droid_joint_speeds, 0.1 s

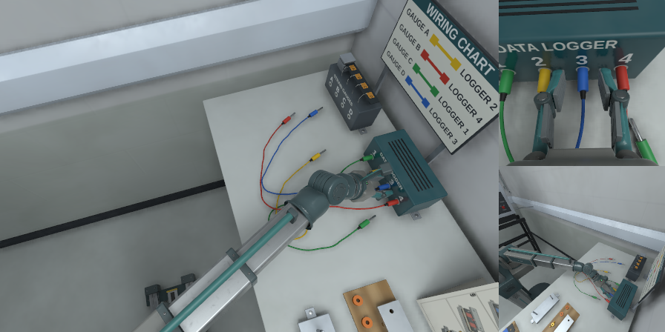R joints 65 89 139 142 146 40 42, 369 -861 56, 0 -84 -54, -100 0 0, 40. Torso joints 600. Base. Camera 159 -438 804, 45 -10 -89, -28 -96 -4

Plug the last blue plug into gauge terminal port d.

[-0.15, 0.12, -0.018, -0.019, 0.05, 0.11, -0.07, 0.59, 0.000, 0.000, 0.000, 0.00]
